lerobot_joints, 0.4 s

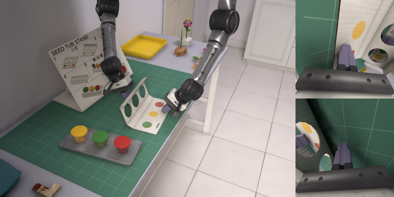R joints -6 15 -24 72 44 -51 12, 303 -154 30, 8 46 -88, -16 -87 -47, 0. L joints 12 3 -35 44 64 -52 -16, 336 25 16, -12 -64 -76, -13 -75 65, 0. Torso joints 627. Base. Camera 1368 145 784, -81 -16 -57, -20 98 1
{"right_j1.pos": -5.8, "right_j2.pos": 15.1, "right_j3.pos": -24.1, "right_j4.pos": 72.1, "right_j5.pos": 44.4, "right_j6.pos": -50.8, "right_j7.pos": 12.1, "right_grip.pos": 0, "left_j1.pos": 11.7, "left_j2.pos": 3.2, "left_j3.pos": -35.3, "left_j4.pos": 43.7, "left_j5.pos": 63.8, "left_j6.pos": -52.2, "left_j7.pos": -16.1, "left_grip.pos": 0, "t1.pos": 627.3, "forward.pos": 0.0, "left.pos": 0.0, "turn_left.pos": 0.0}

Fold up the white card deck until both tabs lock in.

{"right_j1.pos": -3.8, "right_j2.pos": 11.3, "right_j3.pos": -25.5, "right_j4.pos": 68.6, "right_j5.pos": 41.0, "right_j6.pos": -49.4, "right_j7.pos": 13.8, "right_grip.pos": 0, "left_j1.pos": 12.2, "left_j2.pos": 2.4, "left_j3.pos": -35.2, "left_j4.pos": 41.5, "left_j5.pos": 63.9, "left_j6.pos": -51.2, "left_j7.pos": -17.2, "left_grip.pos": 1, "t1.pos": 626.5, "forward.pos": 0.1, "left.pos": -0.1, "turn_left.pos": 0.0}
